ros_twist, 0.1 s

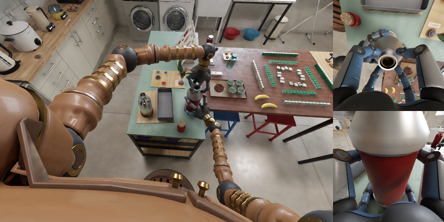R 752 -3 89, 74 66 -15, 39 -60 -70, 145, tips 0 -84 179, 78 4 179, 5 80 179, -81 -4 179. L 752 -6 250, 0 0 -100, 40 92 0, 64, tips 0 42 179, 41 0 179, 0 -42 179, -42 0 178. Base. Head 16 59. Camera 103 19 981, 48 14 -86, 28 -96 0

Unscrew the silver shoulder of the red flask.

right_twist: {linear: {x: 0.000, y: 0.000, z: 0.000}, angular: {x: 0.00, y: 0.00, z: 0.00}}
right_gripper: {position: 0.130}
right_thumb: {thumb_x: 0.000, thumb_y: 0.001, thumb_z: 0.009}
right_index: {index_x: 0.000, index_y: 0.000, index_z: 0.000}
right_middle: {middle_x: 0.000, middle_y: 0.000, middle_z: 0.000}
right_ring: {ring_x: 0.000, ring_y: 0.000, ring_z: 0.000}
left_twist: {linear: {x: 0.000, y: 0.000, z: 0.000}, angular: {x: 0.00, y: 0.01, z: -1.75}}
left_gripper: {position: 0.064}
left_thumb: {thumb_x: 0.000, thumb_y: 0.000, thumb_z: 0.000}
left_index: {index_x: 0.000, index_y: 0.000, index_z: 0.000}
left_middle: {middle_x: 0.000, middle_y: 0.000, middle_z: 0.000}
left_ring: {ring_x: 0.000, ring_y: 0.000, ring_z: 0.000}
cmd_vel: {linear: {x: 0.000, y: 0.000}, angular: {z: 0.00}}
head: {pan: 0.00, tilt: 0.00}
